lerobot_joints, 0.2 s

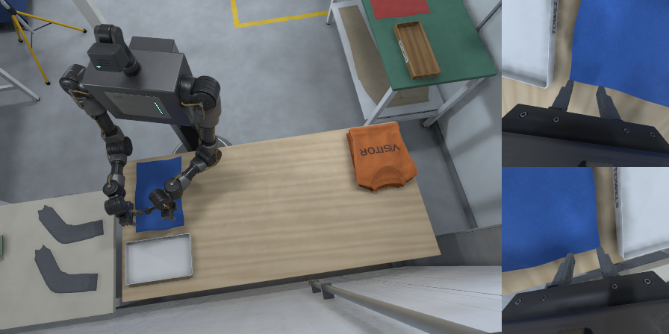R joints 16 -5 -12 86 -13 -94 -80, 528 -128 94, 14 4 -99, 95 27 15, 42. L joints 14 -2 -32 91 -7 -98 -35, 473 65 94, 14 4 -99, -95 -27 -15, 43. Torso joints 870. Base. Camera 666 566 1590, -31 -9 -95, -14 99 -5
{"right_j1.pos": 16.0, "right_j2.pos": -4.9, "right_j3.pos": -12.0, "right_j4.pos": 86.1, "right_j5.pos": -13.5, "right_j6.pos": -94.3, "right_j7.pos": -79.7, "right_grip.pos": 38, "left_j1.pos": 14.1, "left_j2.pos": -2.5, "left_j3.pos": -31.6, "left_j4.pos": 90.8, "left_j5.pos": -7.1, "left_j6.pos": -98.2, "left_j7.pos": -35.4, "left_grip.pos": 39, "t1.pos": 870.4, "forward.pos": 0.0, "left.pos": 0.0, "turn_left.pos": 0.0}

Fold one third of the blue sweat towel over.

{"right_j1.pos": 19.6, "right_j2.pos": -5.2, "right_j3.pos": -12.6, "right_j4.pos": 78.0, "right_j5.pos": -13.0, "right_j6.pos": -92.6, "right_j7.pos": -79.3, "right_grip.pos": 38, "left_j1.pos": 15.7, "left_j2.pos": -4.9, "left_j3.pos": -26.4, "left_j4.pos": 84.0, "left_j5.pos": -8.9, "left_j6.pos": -96.5, "left_j7.pos": -38.4, "left_grip.pos": 39, "t1.pos": 870.9, "forward.pos": 0.0, "left.pos": 0.0, "turn_left.pos": 0.0}
